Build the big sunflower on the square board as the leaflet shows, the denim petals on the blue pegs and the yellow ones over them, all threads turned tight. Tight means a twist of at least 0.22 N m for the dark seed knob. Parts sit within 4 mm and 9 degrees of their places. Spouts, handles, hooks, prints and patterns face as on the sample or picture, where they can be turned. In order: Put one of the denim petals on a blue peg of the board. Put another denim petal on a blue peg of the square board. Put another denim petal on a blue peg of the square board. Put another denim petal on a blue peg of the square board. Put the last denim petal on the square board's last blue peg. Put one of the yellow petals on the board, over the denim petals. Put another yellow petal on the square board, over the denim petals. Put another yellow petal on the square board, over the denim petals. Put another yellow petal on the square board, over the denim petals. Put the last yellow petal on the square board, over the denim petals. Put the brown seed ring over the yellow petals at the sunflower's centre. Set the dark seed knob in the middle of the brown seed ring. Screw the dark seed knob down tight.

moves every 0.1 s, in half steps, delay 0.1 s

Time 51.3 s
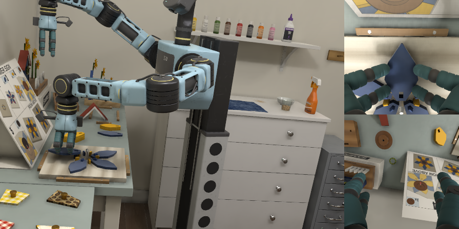C515 R385553623500600500534500406112t519434631i519566631m481566631r481434631e433512681 L428620534500600500487500599030t519523609i519476610m481476610r481523610e500557508

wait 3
L503500503
L503504503
L501510501500498500500
L501514501
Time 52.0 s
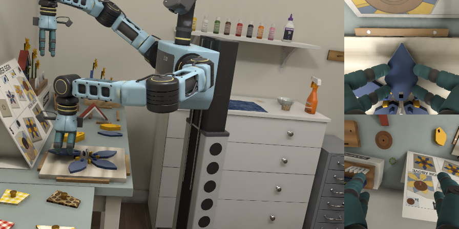C515 R385553623500600500534500406112t519434631i519566631m481566631r481434631e433512681 L428620534500600500487500599030t519523609i519476610m481476610r481523610e500557508

L501518501
L501518501
L501518501
hold
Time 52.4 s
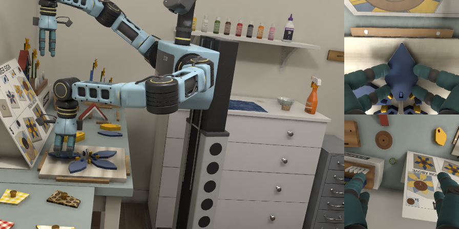C515 R385553623500600500534500406112t519434631i519566631m481566631r481434631e433512681 L428624534500600500486500599030t519523609i519476610m481476610r481523610e500559508

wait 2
Li500507496r500493496
Lt500498499i500503498m500503498r500497498
Lt500501500i500499500m500499500r500501500
Lt500502501i500498501m500498501r500502501
hold
Lr500502501
Lt500502501i500498501m500498501r500503501
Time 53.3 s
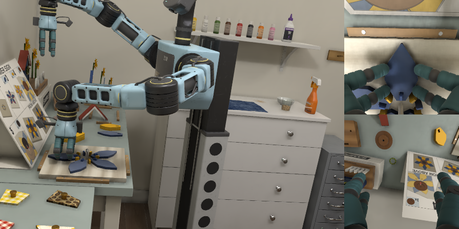C515 R385553623500600500534500406112t519434631i519566631m481566631r481434631e433512681 L428625534500600500486500599034t519525610i519475610m481474610r481525610e500559508

L501488501t500505504i500494505m500494505r500505504
L501470504i500493505m500494505r500504503
L509448523i500495503m500496503
L516430549500502500500i500499501m500499501
L528432580i500501499m500501499
